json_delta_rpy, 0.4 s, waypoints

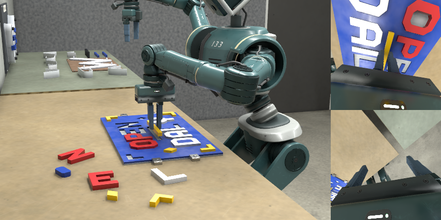R 301 -474 230, 0 0 -100, -51 -86 0, 110. L 381 226 38, 0 1 -100, 100 -1 0, 12. Base. Camera 711 1513 422, -26 -93 -25, -96 27 0

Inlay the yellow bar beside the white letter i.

{"right": {"position": {"x": 0.1, "y": -0.1, "z": 0.0}}, "left": {"position": {"x": -0.2, "y": -0.2, "z": -6.7}, "rotation": {"roll": 1.5, "pitch": -0.2, "yaw": 0.0}, "grip": 0.06}}
